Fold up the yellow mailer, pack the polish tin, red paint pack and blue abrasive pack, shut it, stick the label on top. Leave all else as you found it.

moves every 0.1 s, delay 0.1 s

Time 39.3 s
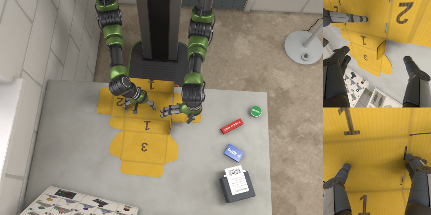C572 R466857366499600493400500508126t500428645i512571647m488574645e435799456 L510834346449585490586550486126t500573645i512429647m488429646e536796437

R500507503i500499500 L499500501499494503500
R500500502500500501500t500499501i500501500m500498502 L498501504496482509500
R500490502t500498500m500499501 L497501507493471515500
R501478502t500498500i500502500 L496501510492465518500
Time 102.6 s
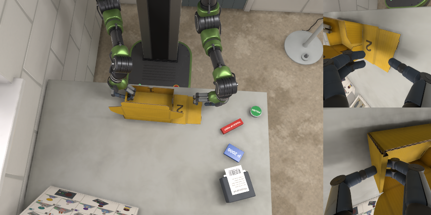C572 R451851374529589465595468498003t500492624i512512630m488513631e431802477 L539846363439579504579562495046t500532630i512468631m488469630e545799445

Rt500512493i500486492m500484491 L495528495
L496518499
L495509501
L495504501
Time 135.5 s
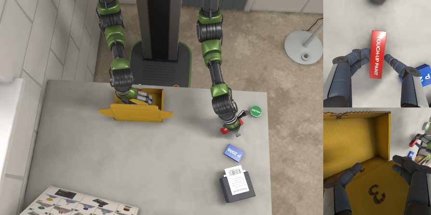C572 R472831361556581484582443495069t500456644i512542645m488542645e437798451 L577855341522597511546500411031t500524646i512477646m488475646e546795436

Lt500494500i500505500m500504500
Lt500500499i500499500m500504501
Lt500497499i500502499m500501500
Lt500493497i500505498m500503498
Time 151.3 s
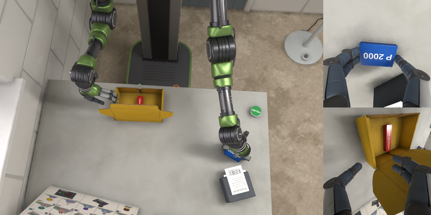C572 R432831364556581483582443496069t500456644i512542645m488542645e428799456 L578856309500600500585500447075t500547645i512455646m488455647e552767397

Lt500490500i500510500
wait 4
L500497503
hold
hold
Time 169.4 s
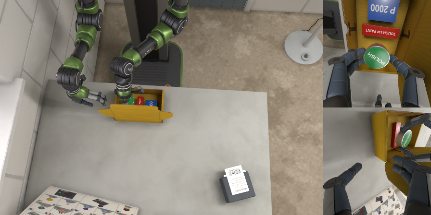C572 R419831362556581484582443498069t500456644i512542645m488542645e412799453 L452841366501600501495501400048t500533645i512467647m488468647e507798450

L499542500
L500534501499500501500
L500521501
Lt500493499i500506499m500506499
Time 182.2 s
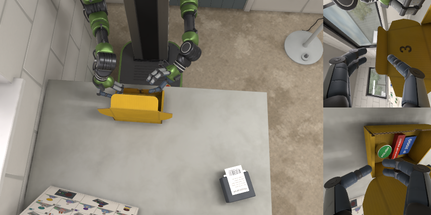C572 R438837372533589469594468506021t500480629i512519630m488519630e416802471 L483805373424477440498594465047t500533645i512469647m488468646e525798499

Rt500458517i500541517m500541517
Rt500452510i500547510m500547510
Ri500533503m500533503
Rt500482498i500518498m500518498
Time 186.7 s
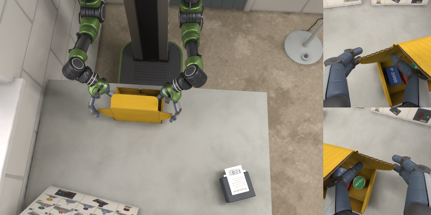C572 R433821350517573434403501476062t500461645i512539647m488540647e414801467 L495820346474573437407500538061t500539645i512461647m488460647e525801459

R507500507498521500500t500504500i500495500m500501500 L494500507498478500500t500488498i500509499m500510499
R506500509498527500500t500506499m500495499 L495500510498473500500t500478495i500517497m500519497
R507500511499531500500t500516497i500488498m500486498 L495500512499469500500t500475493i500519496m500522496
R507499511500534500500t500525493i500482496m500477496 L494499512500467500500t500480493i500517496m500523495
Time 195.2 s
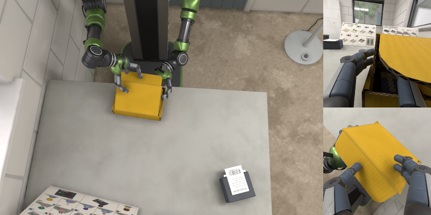C572 R460823384542582461428504430075t500453645i512546647m488546646e415802476 L492836373491486401400500509002t500507641i512487646m488487645e532798498

Rt500499501 L513498544i500497500m500498500
R500499502 L523498545
L534498537499496500500
L543498530499490500500t500502501i500499500
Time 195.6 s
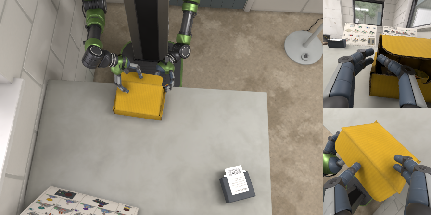C572 R460823384542582461428504430077t500452646i512546647m488546646e415802476 L498836386491486401400500509007t500509641i512484646m488485645e530793511

Rt500501500 L546493521501485501500t500506503i500498501m500498501
L546482512504482501500t500508503i500498500
Ri500499500m500498501 L539468499508484502500t500507503m500498501
Rt500506500i500495500m500495500 L529455486513487503500t500505502i500499500
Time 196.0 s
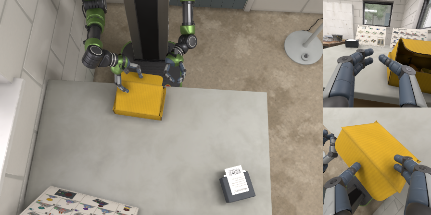C572 R460823384542582461428504430076t500452646i512546647m488546646e415802476 L513833393508489401400500492014t500515644i512483646m488484646e522788521

Rt500510499i500492500m500491500 L514454471517494504500m500499500
Rt500511499i500492499 L497463460520500504500
Rt500505500i500497500m500494500 L485475452522506504500t500501500
Rt500499500i500501500m500498500 L476483446524510504500
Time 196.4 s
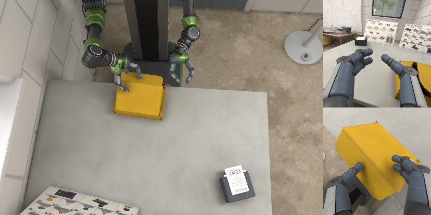C572 R460823384542582461428504430062t500461645i512539646m488542647e415802476 L517819383513510401401498486019t500518645i512482646m488483646e523788520

Rt500496500i500504500m500501500 L472487443526513504500t500501500
Rt500495500i500504500 L468495445529515504500
Rt500494500i500505500m500502500 L465502449533515504500
Rt500494500i500505500m500504500 L462512456536513504500
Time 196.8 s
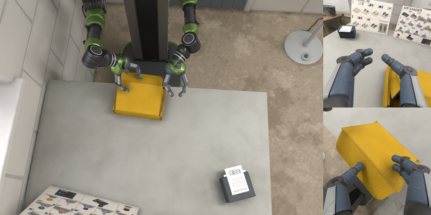C572 R460823384542582461428504430067t500458645i512542647m488543647e415802476 L506816363497539408400495501020t500519645i512482646m488482646e525798497

Rt500496500m500504500 L460518463539511504500
Rm500504500 L460522471540510502500
L462522475540509500500t500502500i500498500m500497500
L465521478540509497500t500508500i500492500m500492500
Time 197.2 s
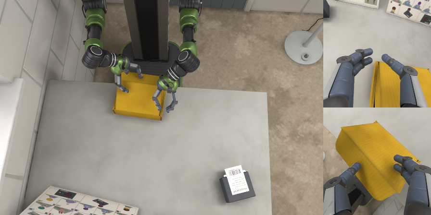C572 R460823384542582461428504430076t500453645i512546647m488547647e415802476 L493823351484574435401489511020t500519645i512482646m488482646e525802466

L466520478540510495500m500492500
L468521480537511494500
L470522483533513493500
L472524489527515492500
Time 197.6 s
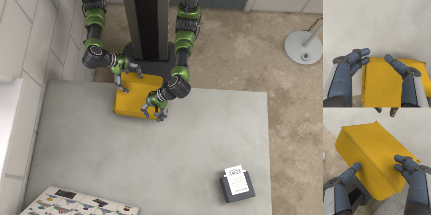C572 R460823384542582461428504430076t500453645i512546647m488548647e415802476 L481832344484596476402488518035t500527645i512475647m488475646e519794435

Rm500499500 L474526494522517492500
L477529501515513494500
L480532506509507497500
L486526508505502498500
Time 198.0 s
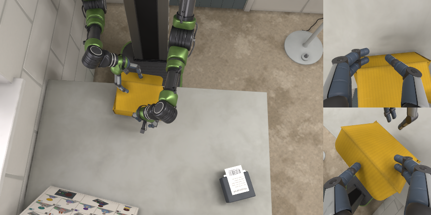C572 R460823384542582461428504430076t500453645i512546647m488547647e415802476 L473841342491600503406490531036t500527645i512474647m488474646e513785419

Rm500498500 L492515506
L498505502500500500500
hold
hold
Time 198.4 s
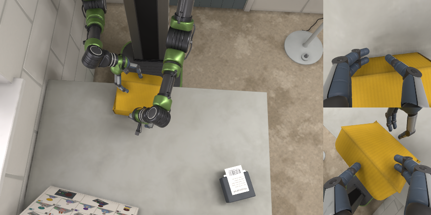C572 R460823384542582461428504430076t500453645i512546647m488547647e415802476 L470847344492599506406491532036t500527645i512474647m488474646e512784418

Rm500497500
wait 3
Rm500497500 L501499501
hold
hold
Rm500496500
hold
R501500502499501501500 L500499502500501500500
R502499503498504502500 L499499506500502500500
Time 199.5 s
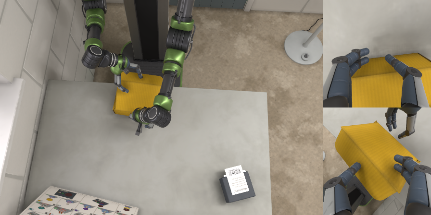C572 R460823384542582461428504430076t500453645i512546647m488546646e415802477 L470847344492599506406490532036t500527645i512474647m488474646e512785418

R503499504497505502500 L498499511500503500500
R502499504498504502500 L498499514500504500500
R501500503498503502500 L498499514500504500500
R501502502495501506500
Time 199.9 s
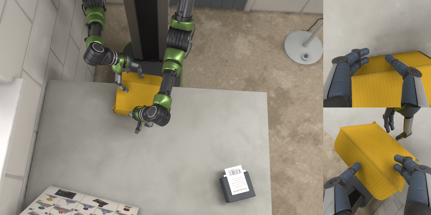C572 R460823385538582457425500434075t500453645i512546647m488545647e415802480 L469847347492599506407490535036t500527645i512474647m488474646e512786421

R501504501492501509500
R501504499491501510500
R501505497492501509500m500501500
R500505494494501507500m500502500
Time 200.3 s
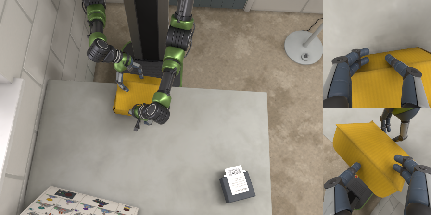C572 R460824385530581450425488435075t500453645i512546647m488543646e414802482 L469847348492599506408490537036t500527645i512474647m488474646e512786422

R500506492496501505500
R499507490m500502500
R498508489499500500500
R498507489501500498500
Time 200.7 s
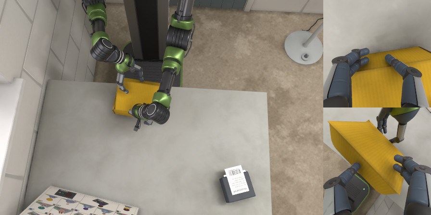C572 R460826382525581447425481436077t500452645i512546647m488545647e414802481 L469847348492599506408490537035t500527645i512474647m488474646e512786421

R498507490502500497500t500502501
R499508493501500499500t500503501
R500509497498501502500t500504501
R502511502496502505500t500505501
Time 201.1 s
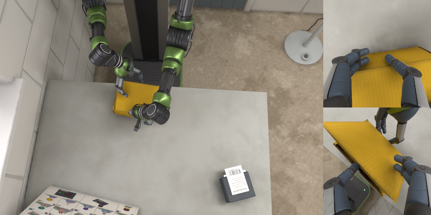C572 R460829379528581448425484435079t500449645i512546647m488546647e415802479 L469847348492599506407490537035t500527645i512474647m488474646e512786421

R502511506494502507500t500506500 Lt500501501
R502511508494502507500t500506500
R502511509495502506500t500506500
R501510510496502505500m500498500
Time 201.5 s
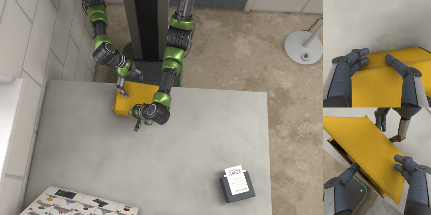C572 R460832380521579443426475438078t500452645i512546647m488548646e413802484 L469847348492599507407490537036t500527646i512474647m488474646e512786421

R501509510498501502500t500502500i500503500m500499500
R500505511504497496500m500499500
R499502510509493490500t500498500i500505500m500500501
R498501510512492487500t500498501m500498501 Lt500499499
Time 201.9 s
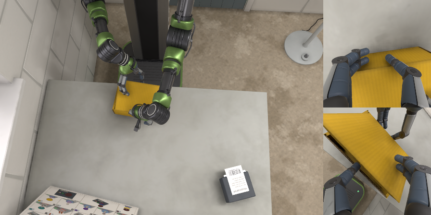C572 R461835383522579443427474437081t500452645i512548647m488553646e413801485 L469847348492599507407490537036t500528646i512474647m488474646e512786421

R499502509512492487500t500495501i500504500m500498501
R500505509512493488500t500495500i500503500
R500506508511495489500 L500499501
R500507507510497491500m500494501
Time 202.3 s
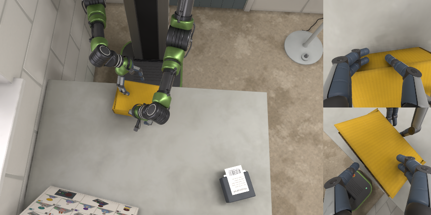C572 R461835386537582456431493428090t500447646i512552647m488557646e414802482 L469847348492599507408490537035t500527645i512474647m488474646e512786421

R500508505508499493500m500493501 L501494500
R501508504505500495500m500492501 L503480494
R501508503503500497500 L511466489499499500500
R501506503502500498500m500493500 L526458488497498501500
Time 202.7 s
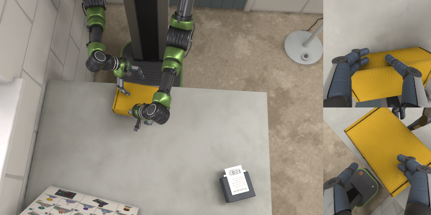C572 R461838388544582463432504427090t500446646i512553647m488554647e415802481 L470843347492599507408490537035t500527645i512474647m488474646e512786420

L542458491496497501500
R501502503 L556461494495497501500
R499496501m500493501 L557466496495497501500
R494483496502501498500 L540478498
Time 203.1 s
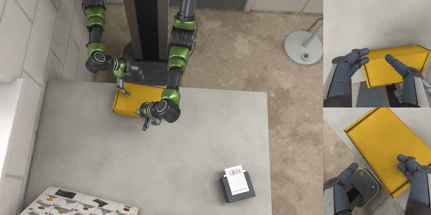C572 R461838388544582463432503426090t500446646i512553647m488554646e415802481 L484829343491600501407491534035t500527645i512474647m488474646e519788422

R488471491501502498500m500493501 L519489500
R484462486500503498500m500501500
R484464487m500504500
R489475491499501499500m500505500
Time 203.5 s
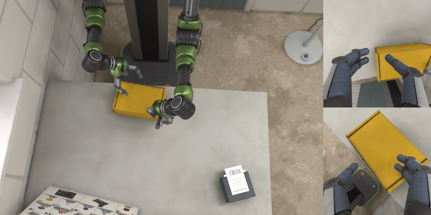C572 R457829384545581463431506428087t500446646i512553647m488548647e415802476 L491825343490600499406491533035t500527645i512474647m488474646e521788422

hold
hold
hold
hold
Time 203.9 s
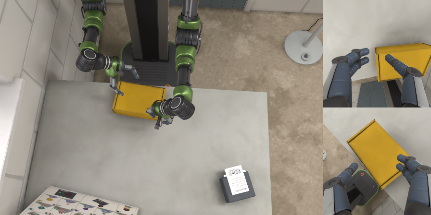C572 R455824383545581462431506428089t500446646i512553647m488552647e415802475 L491825343490600499406491533035t500527645i512474647m488474646e521788422

L519501490488499492500t500496500i500505500m500504500
L538502479477499483500
L554503471469499476500t500496500i500505500m500504500
L558503470467499473500t500496500i500504500m500504500
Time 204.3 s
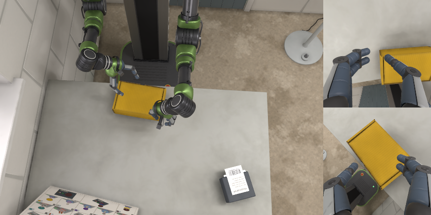C572 R455824382545581462430506428089t500446646i512553647m488552647e415802475 L499826338502599484406507533029t500524645i512478647m488477646e522790427

L560503470468500472500t500495499i500504499m500504499
L560504469470502471500t500498500i500502500m500502500
L559504468473505469500t500494498i500506499m500505499
L559505467477507467500t500486494i500512496m500511496
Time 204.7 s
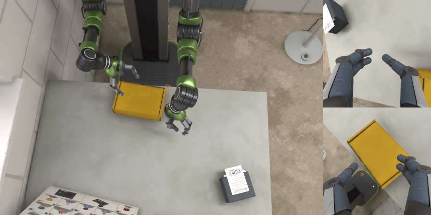C572 R455824383545581462430505428089t500446646i512553647m488552647e415802475 L520827326531581450415547523022t500520645i512481646m488481646e523794435

L559505467481510465500t500498500i500502500m500502500
L559505467486511464500t500505502i500496501m500497501
L559505468490513462500t500509504m500494503
L559505468493514460500
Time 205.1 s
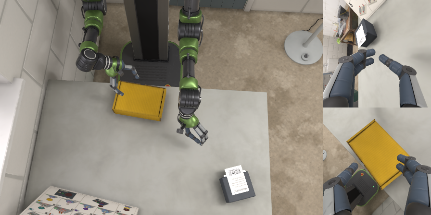C572 R455824382545581462430505428089t500446646i512553647m488552647e415802475 L540828314551552431443580518016t500517644i512484646m488484646e525795435

L560505468494514459500
L556505469495513461500
L539503478497509473500
L520501489498505486500
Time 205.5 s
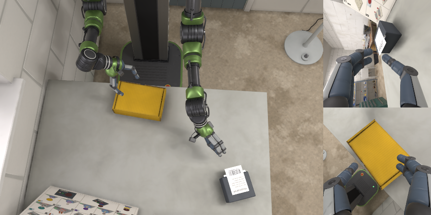C572 R455824382545581462430505428089t500446646i512553647m488552647e415802475 L560830303556521420488598517021t500520645i512482646m488481647e528792430

L505500498499502495500
L500499501
hold
L500501500
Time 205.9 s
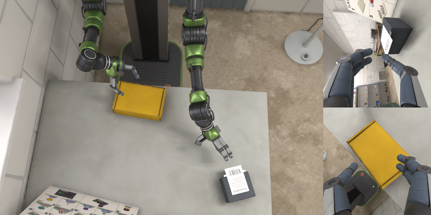C572 R455824383545581462430505428089t500446646i512553647m488552647e415802475 L563830301555516418496599517021t500520645i512482646m488481647e528792430

L504514494
L509528488
L513532483
L515526481
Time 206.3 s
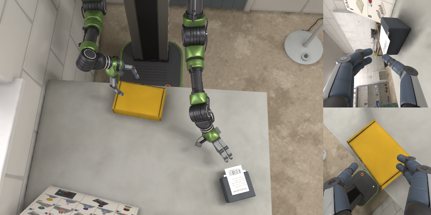C572 R455824383545581462430505428089t500446646i512553647m488552647e415802475 L565836298555516418496599517021t500520645i512482646m488481647e529789424

L515516479
L514508480
L510503486
hold
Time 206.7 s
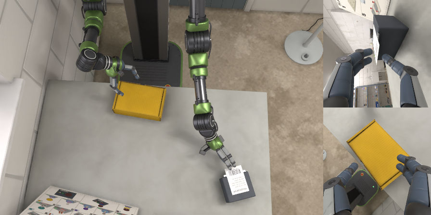C572 R455824382545581462430505428089t500446646i512553647m488552647e415802475 L570842291555516418496599516021t500520645i512482646m488481647e532781412

hold
L500498501t500496500i500503500m500505500
Lt500495500i500504500
Lt500495500i500504500m500506500
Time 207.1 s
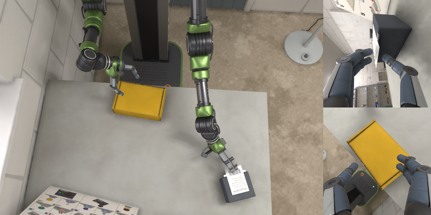C572 R455824383545581462430505428089t500446646i512553647m488552647e415802475 L571842290555516418496599517018t500518645i512482646m488483647e532780411

Lt500495500i500504500m500506500
Lt500495500i500504500m500506500
Lt500495500i500504500m500506500
Lt500495500i500504500m500506499
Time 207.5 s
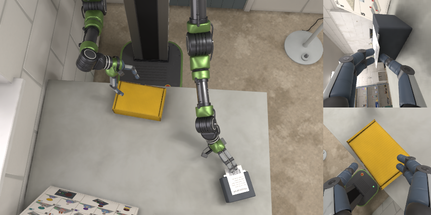C572 R455824382545581462430505428089t500446646i512553647m488552647e415802475 L571842290555516418496599517007t500512645i512487646m488490647e532780411

Lt500495500i500504500m500506499
Lt500495500i500504500m500504500
Li500504500m500501500
Li500505500m500500499
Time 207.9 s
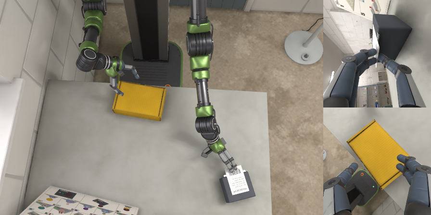C572 R455824383545581462430505428089t500446646i512553647m488552647e415802475 L571842290555516418496599517000t500508646i512491647m488493647e532780411

Lt500496498i500502499m500504498
Lt500492496i500505498m500508497
Lt500489494i500507496m500511496
Li500508496
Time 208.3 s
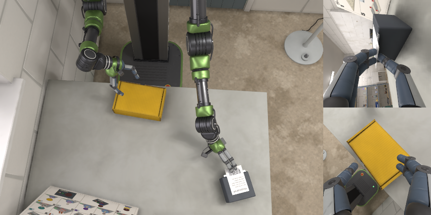C572 R455824382545581462430505428089t500446646i512553647m488552647e415802475 L571842290555516418496599517000t500507646i512492647m488493647e532780411

L499498503
L498497506
L497495509
L497493513
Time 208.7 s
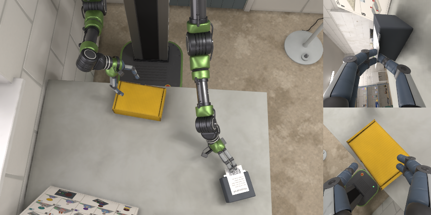C572 R455824382545581462430505428089t500446646i512553647m488552647e415802475 L571841291555516418496599517000t500506645i512492646m488494647e532782413

L496489514
L496487515
L496483516
L496478516
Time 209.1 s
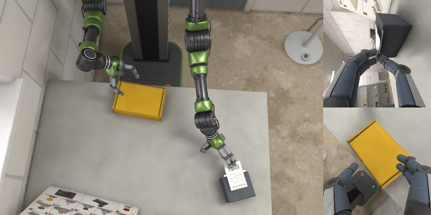C572 R455824383545581462430505428089t500446646i512553647m488552647e415802475 L569838295555516418496598517000t500506645i512492646m488494647e531787421

L497470515
L497464513
L498457510
L498455507
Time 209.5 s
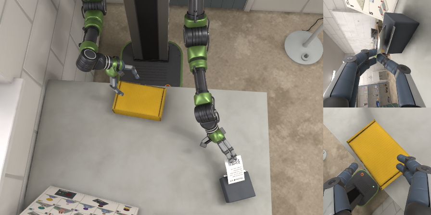C572 R455824383545581462430505428089t500446646i512553647m488552647e415802475 L568826300555516418496598517000t500506645i512492646m488494647e530791428

L499466505
hold
L500494501
hold
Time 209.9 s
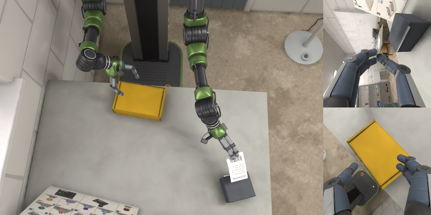C572 R455824383545581462430505428089t500446646i512553647m488552647e415802475 L568818301555516418496598517000t500506645i512492646m488494647e530792430

hold
R499499500503503500500t500504500i500496500m500497500 L483492515500511500500
R498499500505506499500t500511500i500488500m500489500 L466485529501522500500
R497498499507509499500t500511500 L452480541501531499500
